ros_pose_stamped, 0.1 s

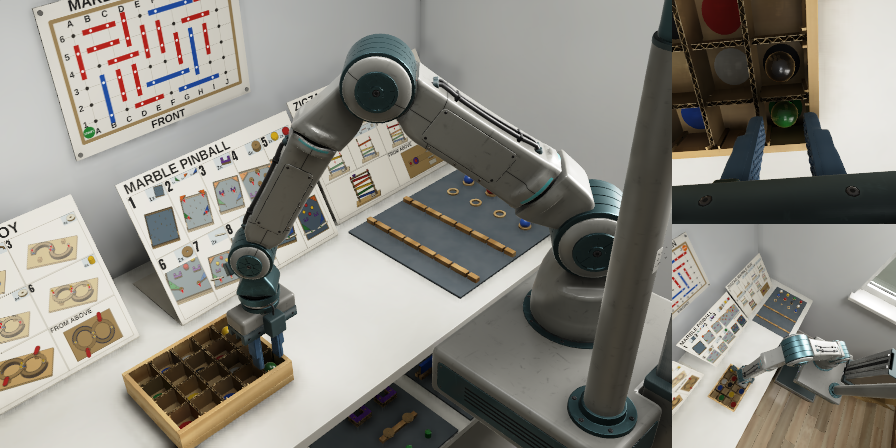R 436 340 825, -1 1 -100, 0 -100 -1, 31. Base. Camera -375 842 1741, 63 -53 -57, -67 -74 -6
pose: {position: {x: 0.4363, y: 0.3401, z: 0.8246}, orientation: {x: -1.000, y: -0.002, z: 0.003, w: 0.003}}
gripper: {position: 0.0314}
base: {forward: 0.0000, left: 0.0000, turn_left: 0.000}

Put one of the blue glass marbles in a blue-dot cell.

pose: {position: {x: 0.4360, y: 0.3382, z: 0.8264}, orientation: {x: -1.000, y: -0.003, z: 0.002, w: 0.004}}
gripper: {position: 0.0384}
